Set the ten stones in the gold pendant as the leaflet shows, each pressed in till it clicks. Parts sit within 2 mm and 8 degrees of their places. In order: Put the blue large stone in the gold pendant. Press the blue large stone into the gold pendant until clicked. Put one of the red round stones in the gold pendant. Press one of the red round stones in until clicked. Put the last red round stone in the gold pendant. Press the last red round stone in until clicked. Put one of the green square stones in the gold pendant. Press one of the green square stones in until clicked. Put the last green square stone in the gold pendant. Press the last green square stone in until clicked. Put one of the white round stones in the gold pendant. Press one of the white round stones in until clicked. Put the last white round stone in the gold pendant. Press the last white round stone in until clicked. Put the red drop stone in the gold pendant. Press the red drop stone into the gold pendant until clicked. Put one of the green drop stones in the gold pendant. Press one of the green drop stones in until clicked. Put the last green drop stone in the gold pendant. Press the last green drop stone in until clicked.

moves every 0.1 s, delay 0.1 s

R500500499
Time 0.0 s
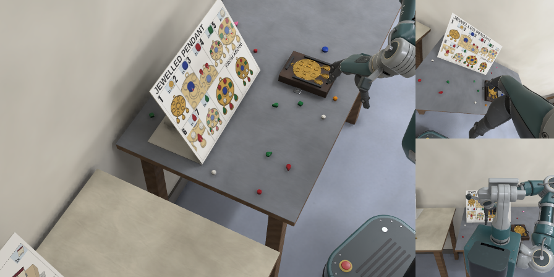C555 R585792490500600499435500576096t515488623i521606624m504606625r487607622l472604602e633738548

Rm500498500
Ri498500500m500481499r500489501l500498501
Ri496500500m500456485r500458494l502476507
Ri495500500m502444462r502436467l506446496
Rm502458456r503448447l507438468
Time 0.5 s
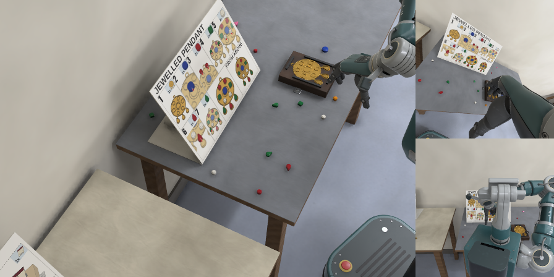C555 R585792490500600499435501576087t515488623i518605624m504574618r487579621l473590608e633738548

Ri498500500m502481468r502475456l504461454
Rl502488462
Rm500499493
Rm500500495r500501495l501501494
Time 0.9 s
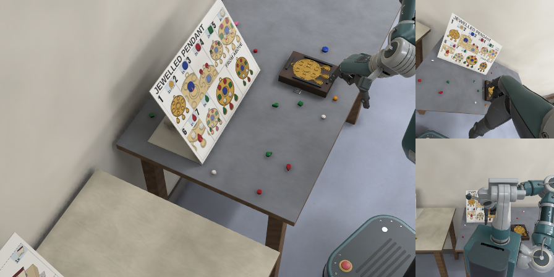C555 R585792490499600499435501576072t515488623i516605624m506543579r490539571l478539563e633738548

Rl500500498 B499502506
B497508520
B495515538
B493521552
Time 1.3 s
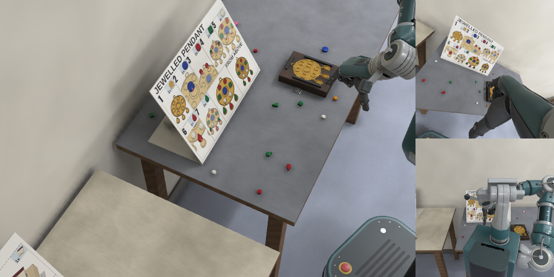C555 R583792486499600499432501573072t515488623i516605624m506544574r490540567l478539560e630738546

B492524559
B492523558
B493519549
B495513534
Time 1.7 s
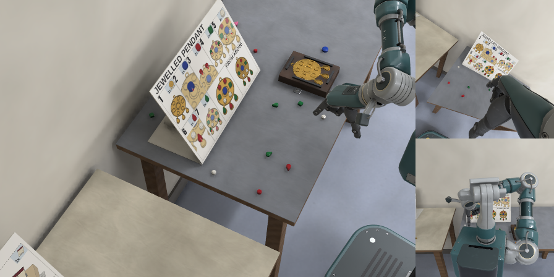C555 R574792463500600499420501560072t515488623i516605624m506544574r490540566l478539560e610738531

B498506515
hold
hold
hold
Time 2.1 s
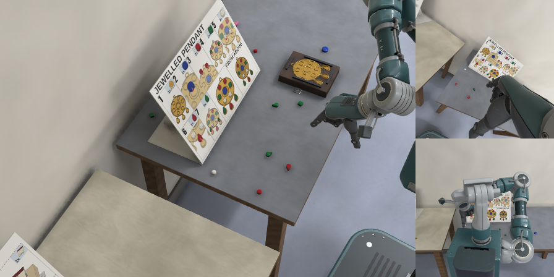C555 R572792457500600499418500557072t515488623i516605624m506544574r490540566l478539560e604738525

hold
hold
hold
hold
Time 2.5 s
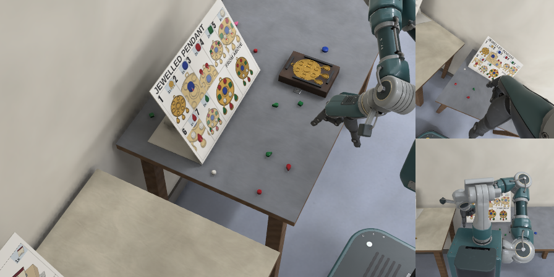C555 R572792458500600499418501557072t515488623i516605624m506544574r490540566l478539560e604738525

hold
R501506501t500505501i500496501e504496500
R502513505501501500500t500510501i500490501e504497502
R503518513501503500500t500511501i500489501
R505522522501505500500t500511500i499487497
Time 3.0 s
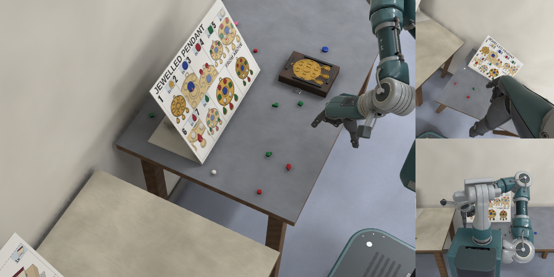C555 R573795459500600499418500557065t515493624i516600625m506544574r490540566l478539560e605737526

R507524534500507500500t500511495i499487489
R508525542500508500500t500512488i501486483
R508523547500509500500t500512483i501489486
R507521548500509500500t501509487i502491493
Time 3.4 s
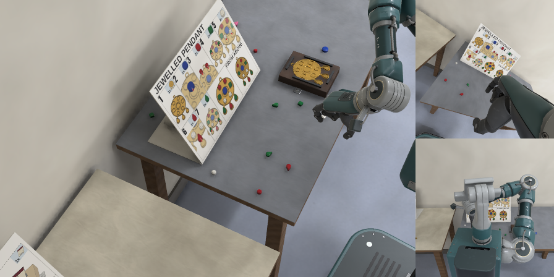C555 R574805473500600500424500565039t515508620i515581615m506544574r490540566l478539560e609743536

R507519548501509500500t500506493i500497498
R506518548501510500500i500496499
R505517548501510500500t500504499i500498500
R505517549501510500500t500502499i500498499r500500499
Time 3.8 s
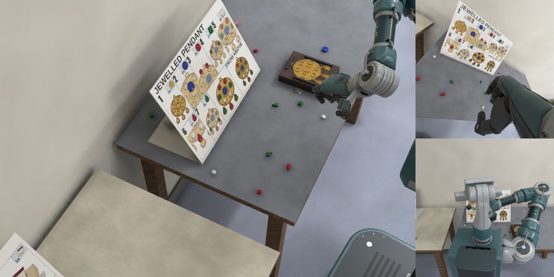C555 R576814495500600499434500575026t516517607i516574608m506544574r490540566l478539560e622752552

R505517549500509500500t501504499i501496499m500500497r500500497l501500498e540521521
R504517549500509500500t500501500i500499500m501500500r500500499l501500500e541519518
R504516549501510500500t500501500i500498500
R504516549501510500500i499502501m500500502r500500501l500500501
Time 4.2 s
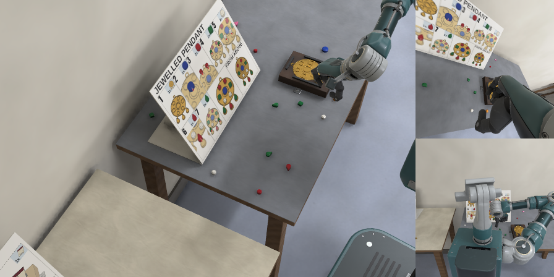C555 R577822518500600499446501584021t516521606i517570607m506544573r490540565l479539559e639762563

R504516549501510500500r500500501
R505516549501510500500t501501500
R506516548501510500500e530514505
R507517548500509501500e528512502
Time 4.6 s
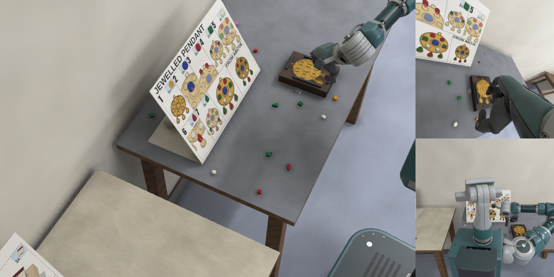C555 R578829541500600500459501591022t516521606i517572608m506544574r490540566l479539559e653770568

R509517548500509501500
R511518548501510500500
R512518547501510500500
R514519546501510500500
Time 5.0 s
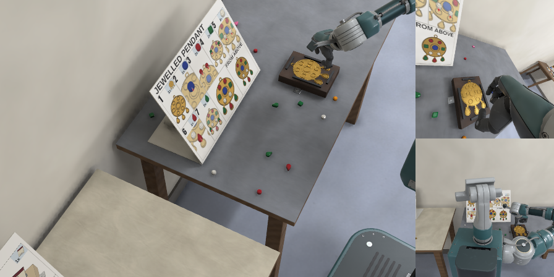C555 R581837563500600499473501596021t517522606i517572608m506544574r490540566l479539560e664776570

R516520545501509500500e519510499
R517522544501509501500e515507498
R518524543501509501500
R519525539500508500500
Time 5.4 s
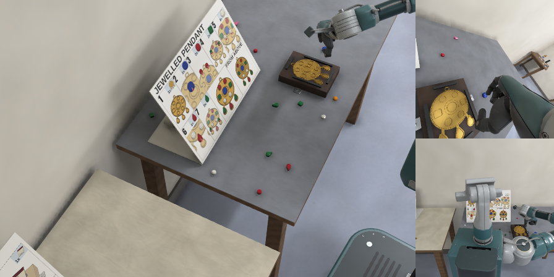C555 R587847584500600500487500599021t517522606i517572608m506544574r490540566l479539560e671780569

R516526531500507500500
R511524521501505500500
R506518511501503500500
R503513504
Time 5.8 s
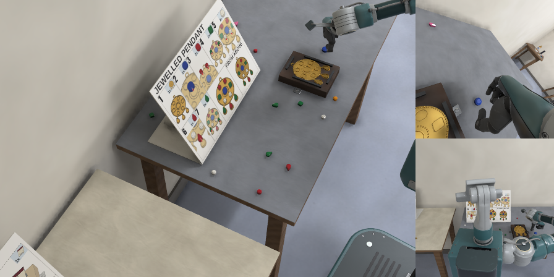C555 R594858598500600499497501600021t517522606i517572608m506544574r490540566l479539560e674784569

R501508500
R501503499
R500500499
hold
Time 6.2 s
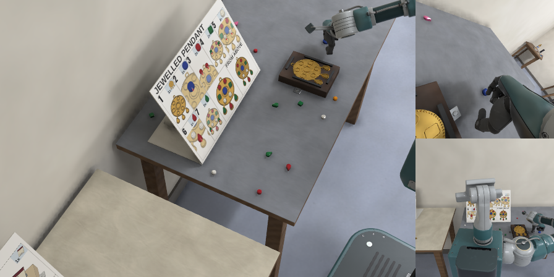C555 R594862600500600500498500600021t517522606i517572608m506544574r490540566l479539560e673786569

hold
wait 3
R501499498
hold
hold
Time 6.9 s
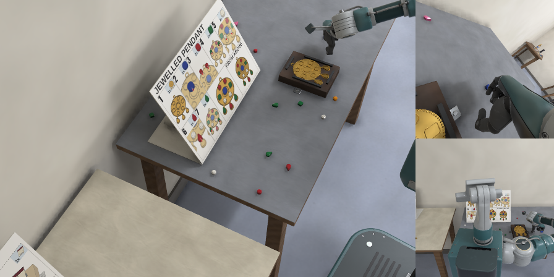C555 R594862600500600500498500600021t517522606i517572608m506544574r490540566l479539560e673786569

hold
R501494502500501500500
R502490506
R504491514500503500500
R505494522500504500500e500497500
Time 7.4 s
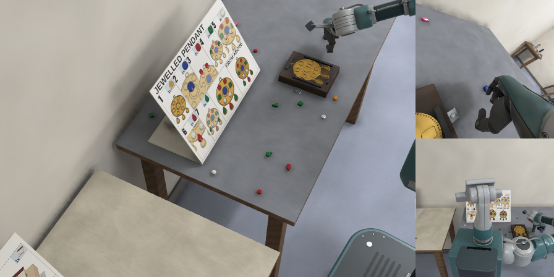C555 R595860601500600500499500600021t517522606i517572608m506544574r490540566l479539560e674785569

R506498525501504500500e495498501
R506502524501504500500e495499501
R504506516500503500500
R502507508500502500500
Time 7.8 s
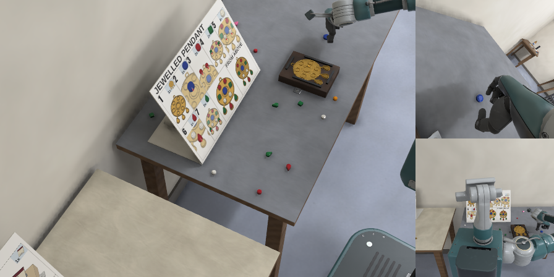C555 R597860612500600500505500600021t517522606i517572608m506544574r490540566l479539560e673785569

R501504503
R501501500
hold
R500500498
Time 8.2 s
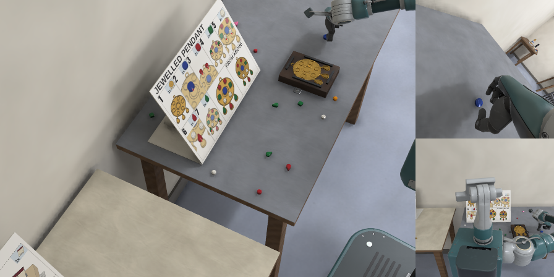C555 R597862615500600500507500600021t517522606i517572608m506544574r490540566l479539560e672785570

hold
hold
hold
R500500500
R500502501
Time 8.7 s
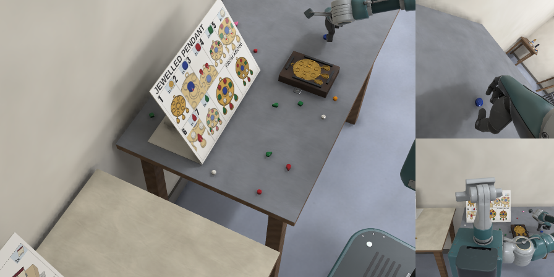C555 R597862615500600500507500600021t517522606i517572608m506544574r490540566l479539560e672785570

R499503502
R499504501
R500504500
R501504499
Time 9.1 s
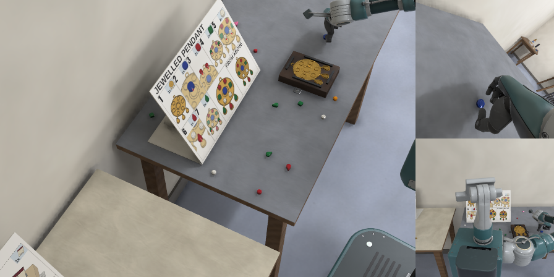C555 R597864616500600500507500600021t517522606i517572608m506544574r490540566l479539560e671786570

R501505498
R500505498
R500505499
R500505499
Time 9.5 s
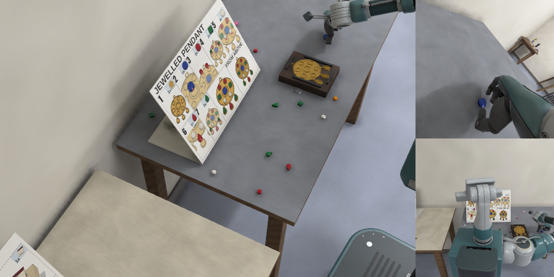C555 R597866616500600500507500600021t517522606i517572608m506544574r490540566l479539560e670787570

R500505498
R500504498
R500504499
R500505499
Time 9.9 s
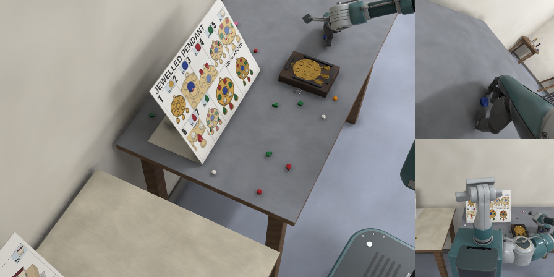C555 R597869616500600500507500600021t517522606i517572608m506544574r490540566l479539560e670788570

R501505499
R500499499
hold
hold
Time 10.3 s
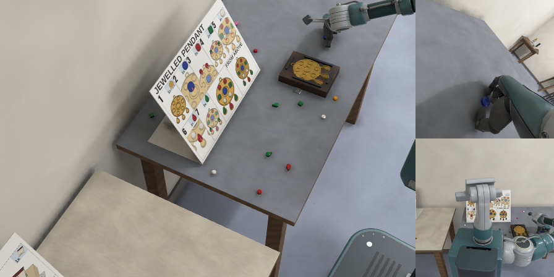C555 R597870616500600500507500600021t517522606i517572607m506544574r490540566l479539560e669788570

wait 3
R503499499t500502500i500499500
R504499500t500505500i500495500
hold
Ri500495500
